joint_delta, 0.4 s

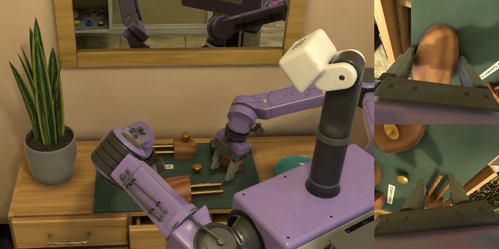R joints 104 40 67 105 78 72 120, 503 -98 71, 9 20 -97, -97 -19 -13, 47. L joints 110 16 41 75 -20 -64 -67, 560 90 25, -11 -24 -97, 91 -41 0, 85. Torso joints 721. Base. Camera -552 724 1173, 68 -45 -58, -53 -85 3

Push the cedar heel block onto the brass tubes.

R532472463427536550013511 L499499500498501498500490 B500500500
